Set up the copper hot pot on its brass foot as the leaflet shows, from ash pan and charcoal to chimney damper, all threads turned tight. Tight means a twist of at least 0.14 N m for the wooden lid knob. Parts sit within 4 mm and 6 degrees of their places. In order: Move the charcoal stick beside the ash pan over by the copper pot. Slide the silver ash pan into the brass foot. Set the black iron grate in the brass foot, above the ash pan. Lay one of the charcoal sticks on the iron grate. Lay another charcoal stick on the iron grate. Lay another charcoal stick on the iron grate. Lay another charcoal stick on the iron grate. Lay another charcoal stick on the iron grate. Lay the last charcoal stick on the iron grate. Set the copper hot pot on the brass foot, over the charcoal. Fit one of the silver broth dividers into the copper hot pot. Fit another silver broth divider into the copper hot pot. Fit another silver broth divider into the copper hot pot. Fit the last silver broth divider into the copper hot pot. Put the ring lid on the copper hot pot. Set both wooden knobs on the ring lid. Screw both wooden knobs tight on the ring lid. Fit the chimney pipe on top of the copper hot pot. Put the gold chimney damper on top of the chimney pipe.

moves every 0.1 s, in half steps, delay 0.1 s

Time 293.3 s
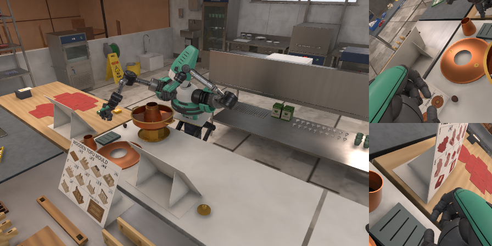C529 R366708627498600499409499541005t517532607i518562608m506543574r490540566l478539560e396654702 L478655591499600499593501536005t517468606i518438608m506457574r490460566l479461560e570655594

R504522439499462501500 L424584509500538503500
R504520439499462501500 L424584509500538503500
R505520438499460501500 L424584509499538501500
R504520436500460500500e507508473 L424584509499538501500e446532489
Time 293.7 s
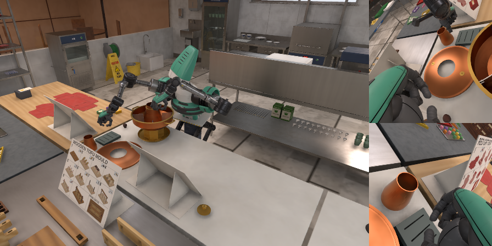C529 R366712614497600499401498515005t517532607i518562608m506543574r490540566l478539560e397656696 L463672593498600500599502510005t517468606i518438608m506457574r490460566l479461560e562664590

R505522438500462500500 L424584509500538503500
R504522439499462501500 L425582511500538503500
R504522439499462501500 L425584511501538501500
R502520438499462501500 L424584509500536503500
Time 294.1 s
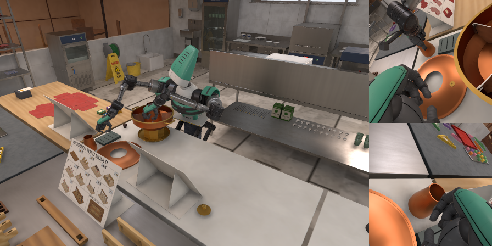C529 R367717601498600499401498487005t517532607i518562608m506543574r490540566l478539560e399658690 L447689595497600501598503483005t517468606i518438608m506457574r490460566l479461560e550671588

R502522438499462501500 L424584509500536503500
R505522438497460503500 L427582509499536501500
R505520438497460503500 L428582511499536501500
R504522439499462501500 L431582511500536503500e414528531
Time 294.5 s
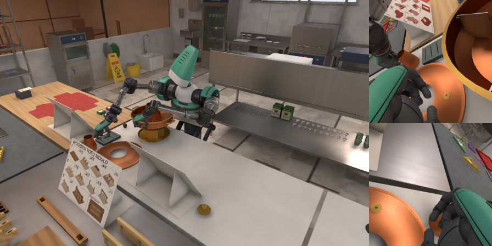C529 R368721588497600498408497460005t517532607i518562608m506543574r490540566l478539560e401663684 L431706596497600502590504457005t517468606i518438608m506457574r490460566l479461560e533680590

R504526439499462501500e518526462 L434582508500534503500e417520539
R504530439499462501500 L439578505499530501500
R502536438499462501500 L445578508499528501500
R502546443499464501500 L453578508500524500500e416514566
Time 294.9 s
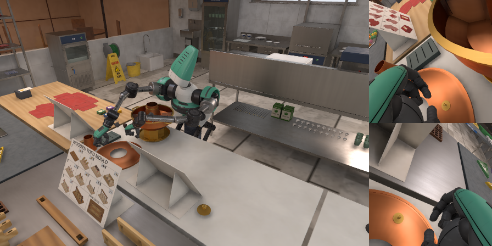C529 R369727575497600498423496437005t517532607i518562608m506543574r490540566l478539560e405669676 L417722598497600504577505437005t517468606i518438608m506457574r490460566l479461560e515686598

R501554459499476501500 L468570505500516500500e437510559
R500552477497488500500 L483554500499508501500e464512537
R500532492497494500500 L496532499
L500512500
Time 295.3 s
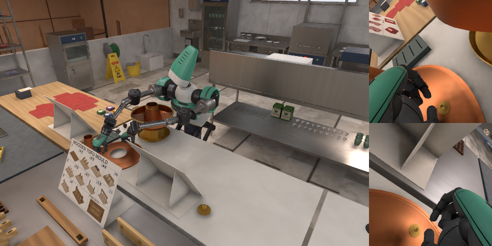C529 R369737566497600497436496424006t517532607i518562608m506543574r490540566l478539560e411679668 L409737599497600505569506428005t517468606i518438608m506457574r490460566l479461560e501689610

R501500501499500501500
hold
hold
hold
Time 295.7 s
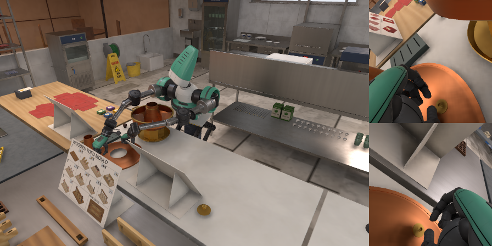C529 R370739566497600496436495423006t517532607i518562608m506543574r490540566l478539560e410680668 L409738599496600504569506427005t517468606i518438608m506457574r490460566l479461560e501690610

R500498500
R503504500 L504502501
R510514498 L513506501497500500500
R513522498 L516512501
R510520498 L510514501
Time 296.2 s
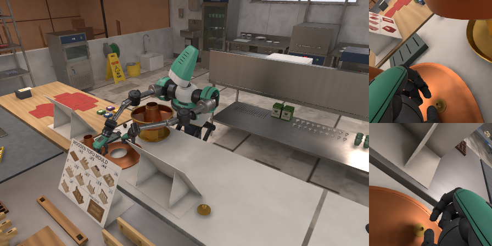C529 R370740566497600496436495423006t517532607i518562608m506543574r490540566l478539560e410681668 L410739599497600504569505427005t517468606i518438608m506457574r490460566l479461560e503690608

R503516500 L503514503
R500516500 L500512503
R500512500 L500510503
hold
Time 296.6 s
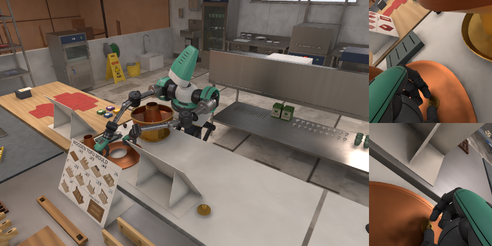C529 R371744566497600496436495423006t517532607i518562608m506543574r490540566l478539560e411682667 L412742599497600503569505427005t517468606i518438608m506457574r490460566l479461560e505692607

hold
hold
Rt501505500i501495500 Lt500496500i500505500
L499502499
Ri501495500
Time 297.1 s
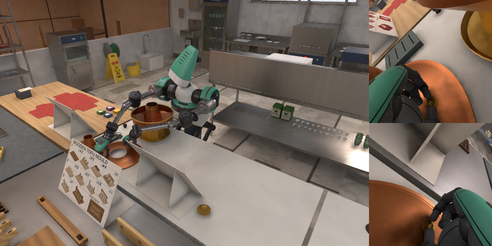C529 R371744566497600496436495423004t517533606i518561608m506543574r490540566l478539560e411683667 L412743600496600503569505427005t517467606i518439608m506457574r490460566l479461560e505692607

Ri500495500 Lt500498500i500505500
Rt500496500i500495500
Ri500495500 L501500499i500504500
R500500500t500501499i501496498 Li500499500
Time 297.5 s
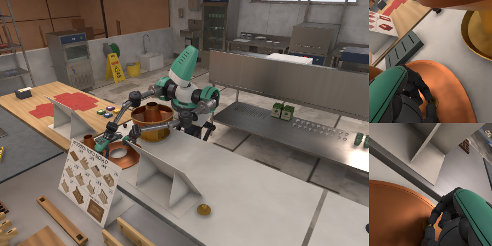C529 R371744566497600496436495423000t518537606i519555608m506543574r490540566l478539560e411683667 L411743600496600503569505427000t517463606i519445608m506457574r490460566l479461560e505692607

R500498500t501513494i502489493m500500498r500500497l501500498 L503498500t501494496i501507496m500500499r500500499l500500499
R499498501t502521488i504483486m500500497 L504498499t502486491i503515490m500500497r500500497l500500497
R499496504t503520487i504482485m500500497r500500497l501501497 L506496494500498500500t503480486i505520485l501500497
R496494507t503522486i504480484m500500497r500500497l501500497 L508496491500496500500t503481487m500500497r500500497
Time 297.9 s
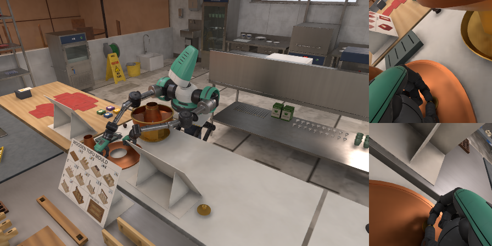C529 R371744566497600496436495423000t518537605i520553607m506543572r490540564l479539558e411683667 L412743599497600503569505427000t518462605i519446607m506457573r490460565l478461559e505693606

R494496511m500500497r500500497 L511496489500496500500t503480487i505521485m500500497r500500497l501499497
R496496513500498500500m500500497r500500497l500500498 L514498489500496500500m500500497
R494496514i505479483m500500497r500500497l500500498 L515498487500494500500i505521484m500500497r500500497
R494496514 L515498484500492500500t504479485m500500497r500500497l500500498
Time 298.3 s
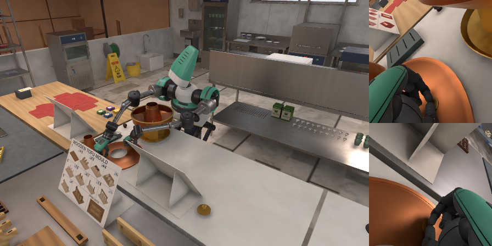C529 R370744567497600496437495423000t517538606i519553608m506543568r490540561l479539555e409682669 L414742597496600503571505429000t517462606i519446608m506457569r490460561l479460555e508693604

R494496514t503521485m500500497r500501497l500501498 L514500483500494500500
R497498511 L510500490500496500500m500500497r500499497l500500498
R500498506500498500500
Rm500501498r500501499l500501498
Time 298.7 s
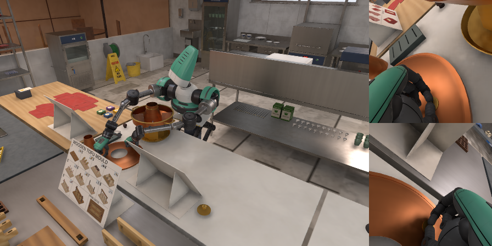C529 R369744570497600496437495423000t518538606i519553608m506543565r490541558l479541553e406681672 L416742594496600503574505433000t517462606i519446608m506457565r490459558l479460553e512693601

Li505521483m500499498r500499499l500499499
hold
Rm500501499r499501499
R499496501 Lm500499500r499499499l500499499
R499494501
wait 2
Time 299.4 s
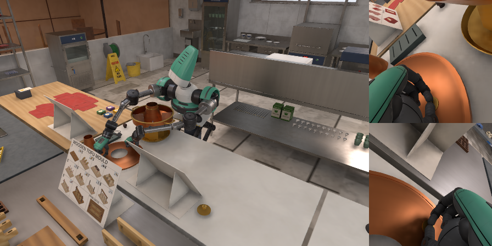C529 R369744570497600496438495422000t518538606i519553609m506545563r490542556l478541551e406681672 L416742594496600503574505433000t517462606i519446608m506455563r490458556l478458551e512693601

hold
R499494504 L504498496500498500500
R499494510 L508498491500496500500
R497494514 L513500484500494500500
R497494520499498499500e485484519 L517500480500492500500
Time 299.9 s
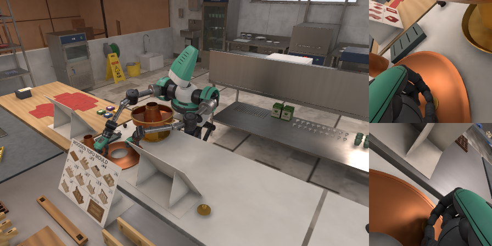C529 R369744571497600496438495422000t518538606i519553609m506545563r490542556l478541551e405681673 L417742593496600503575505434000t516462606i519446608m506455563r490458556l478458551e513693601

R497494523e482484524 L518500473499490499500
R499494527500496500500 L518500470497490500500
R500496528 L517500469499488501500
R502494530500498500500 L517498466500488500500e518492490
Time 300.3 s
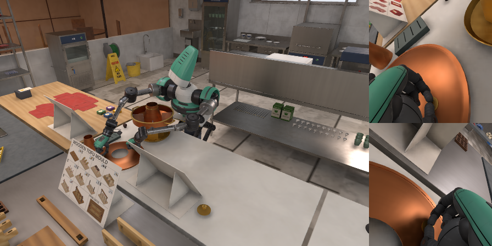C529 R368744576497600496439495421000t519538606i519553609m506545563r490542556l478541551e402678678 L420742588496600502579504439000t515461606i519446608m506455563r490458556l478458551e516694598

R503494531500498500500 L514498466500488500500
R505494532500496500500 L512498465500488500500
R507498532 L510500465500488500500
R509496531 L508500463500488500500
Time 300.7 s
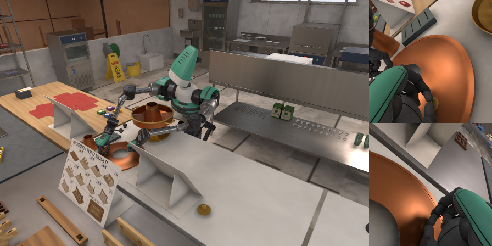C529 R369744582496600496441494420000t520538606i519553609m506545563r490542556l478541551e398676685 L422742581496600502584505445000t516461606i519446608m506455563r490458556l478458551e519693597

R510496530501498499500 L507498465499488499500t506480486i505521482r500499500
R512496528501496499500 L505498466500488500500
R510496527 L504498470499488501500
R512494525499498499500 L503498475499490501500
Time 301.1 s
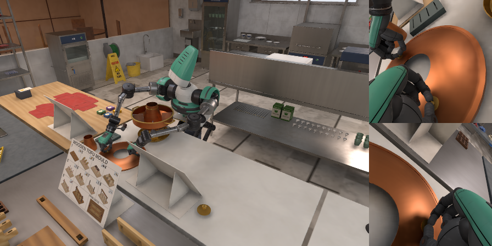C529 R371744587497600496442495419000t520538606i519553609m506545563r490542556l478541551e395674691 L423742574496600502588505452000t516461606i519446608m506455563r490457556l478458551e518692597

R510494521 L501498476497492500500
R510496518500498500500 L501498479499494499500
R507498513e497492511 L501498484500494500500
R504496510t499521484i505479481r500501499e499492504 L500498489
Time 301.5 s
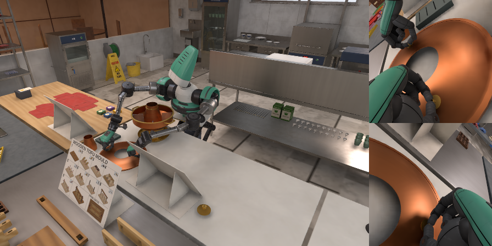C529 R374744591497600495443495418000t520538606i519553609m506545563r490542556l478541551e393674695 L423742570496600502590504457000t518461605i519446608m507455563r490457556l478458551e517692598

L501498493
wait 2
Rt500516489i504483486 Lt503485491i504517487
R499494501t500506497i501493496 L501496499t501495497i501506496
R499492501t501499500i500501500 Lt500501500i500499500
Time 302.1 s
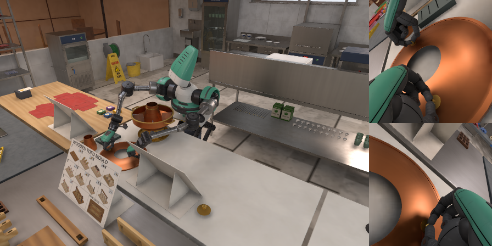C529 R374744592497600496443495418000t518538606i519553609m506545563r490543556l478541551e393673696 L423742569496600502591505458000t518460605i519446608m507455563r490457556l478458551e517692598

R500488500t501498500 L503490500t500502500
R503476500500496500500t501497500i500503500 L501474501500496500500t500503500i500497500
R503462500500490500500t501497500i500504500 L501460501500490500500t500503500i500497500
R501460501500480500500t500492501i499509499m500499505r500498504l500499504 L501460501499480501500t500506501i499493500m500501503r500501502l500501501
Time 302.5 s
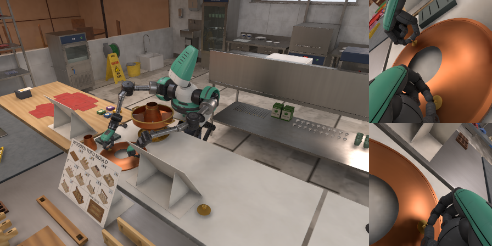C529 R374741592497600495444495418000t519537606i519554609m506545563r490543556l478541551e393672697 L423740569496600502591504459000t518462605i519445608m507455563r490457556l478458551e517691598

R501468501500470500500t499494501i499508499m500498507r500499504l500499503 L500468503499470501500t500506501i499493500m500501507r500503503l501503503
R501476501500464500500t498496500m500499508r500498507l501498506 L501478501500464500500m500502507r500501505l500501504e541480478
R501482501500464500500m500500506l500500503 L500486503501464501500m500501507r500501503l501501503e537478483
R501486499500464500500m500500505r500500504l500500503 L501492504500466503500m500500505r500500502l501501506
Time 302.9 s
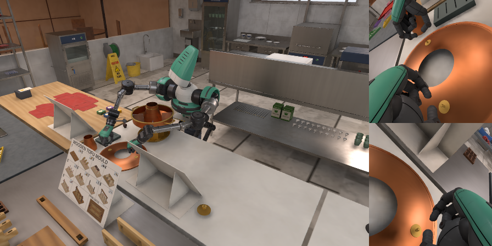C529 R374735592498600495460495408008t519530607i518563608m506543569r490541560l478540554e392671700 L423734569496600500597504477006t518468606i518438608m507456569r490459559l478460553e525688593

R501494499500466500500r500500502l500500502 L501498504500468503500t499501500r500499504
R500512500500474500500r500500502 L503510503501474501500r500499504
R500524500500484500500r500500502 L501524501500484500500
R500520500500492500500r500500502l501500501 L500522500r500500502
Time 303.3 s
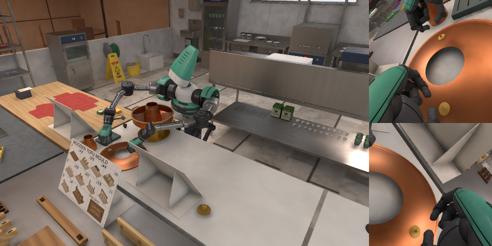C529 R374735592499600495483495402008t518530606i518563608m506543574r490541564l478540558e391675700 L424735570495600500600505501008t517469606i518437608m507456574r490458564l479461559e531685591

L500508500500498500500m500500501r500501501
hold
Rl500499501 Lr500501501
hold
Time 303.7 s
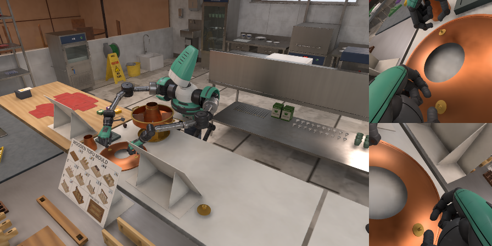C529 R374736592499600495486495401008t518530606i518563608m506543574r490541566l479540559e391676700 L423737570495600500600505503008t517469606i518437608m507456574r490459565l479461559e531686591

hold
R503514500t500501500i500499500e501496499 L500512503500500503500t500499500i500502499
R506528500t500505498i500495498m500500499r500500498l501501499 L501522507t501496499i501505498m500500498r500500499l500499499
R506534500503500500500t500502499i500498499m500501500r500499500l501500500 L503526506t500498499i500502499m499500500r500501500l500499500
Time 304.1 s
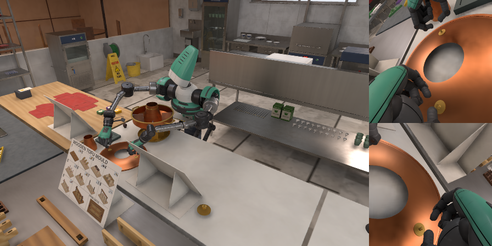C529 R375738592499600495485495401008t518531606i518563608m506543574r490541566l478539560e391676700 L423738570494600500600506503007t517469606i518438608m507456574r490460566l479461559e531686591

R501530501t500506498i501495498m500500498r500500498l500501498 L501520501t500499500i500499500r500500501
R501522501t500499501i500502501m500500501r500500501l500500501 L500518500i500498501m500500501r500500501l500500501
R501518501 L500514500
hold
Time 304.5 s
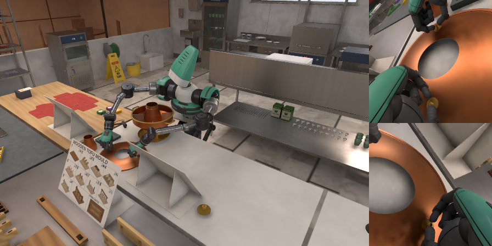C529 R375744592499600496485496401002t518535605i518560607m506543573r490540565l479539559e391678699 L423743571494600500600506503005t517467606i518438608m506456574r490460566l479461559e531688591

L500502500
Rt500499501 L500502500t500501501
Rt500499501 Li499500500
hold
Lt500502501
R500502500t500498501
R500504500
hold
Lt500502502
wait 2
Rt500504501i500495500 Lt500496501i501505500
R500504500 Lt500496500
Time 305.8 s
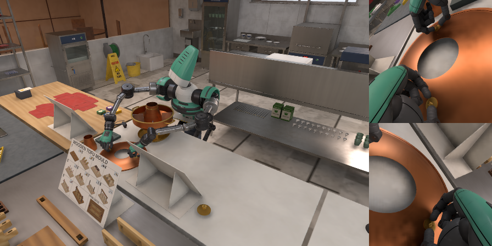C529 R375745592499600496485496401006t518532606i518562608m506543574r490541566l479539560e392678698 L423743571494600500600506503005t517467606i518438608m506456574r490460566l478461560e531689591

Li501505500
Rt500502500i501495500 Lt500498500i500505500
Ri500501500 Li500505500
Rt500501500i500501500 Lt500499500i500505500
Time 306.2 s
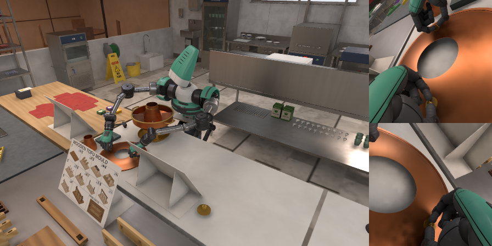C529 R375745592499600496485496401000t518536606i518558608m506543574r490541566l479539560e392678698 L424743571494600500600506503000t517463606i519444608m506456574r490460566l478461560e531689591

Rt500502500 Lt500502500i500501500
Rt500502501 Lt501493496i502507495m500500499r500500498l501500499
Rt500502501 Lt502485490i503514489m500500497r500500497l501500497
Rt500503501 Lt503479486i504520484
Rt500498500 Lm500500497r500500497
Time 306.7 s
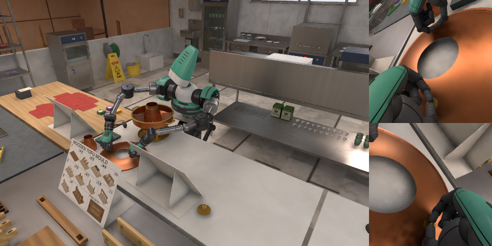C529 R375745592499600496485496401000t518539606i519558607m506543574r490541566l479539560e392678698 L423743571494600500600506503000t518462605i520446607m506456572r490460564l479461558e531689591

Rt501506496i501492496m500500499r500500499l500500499 Lt503479486i504521484m500500497r500500497l500500498
Rt502514490i503485491m500500497r500500497l500500497 Lm500500497l501500498
Rt503521485i504480486l501500497 Lm500500497r500500497l501499498
Rt503520486i504481487m500500497r500500497 Lm500500497r500500497l500499498
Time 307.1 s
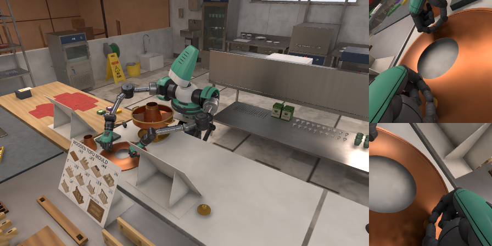C529 R375745592499600496485496401000t518540605i519557607m506543573r490541565l478539559e392678698 L423743571493600500600507503000t517462606i519446608m507456569r490460561l479461556e531689591

Rm500500497r500500497l501501497
Rt503520486m500500497 Lm500500497r500499497l500500498
R500504500500500500500i504480486m500500497r500500497
Rm500500497r500500497l500500498 Lm500500497l500499498
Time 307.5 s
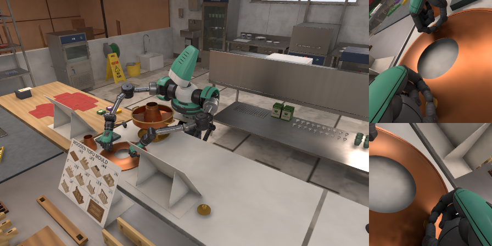C529 R375745592499600496485495401000t518541605i519557607m507543569r490540561l479540555e392678698 L423743571494600500600507503000t517462606i519446608m507456566r490460559l479460553e531689591

hold
R500502500m500500497r500501497l500500498 Lm500499498r499499499
R501500501 L500500500
R501496501 L500494500
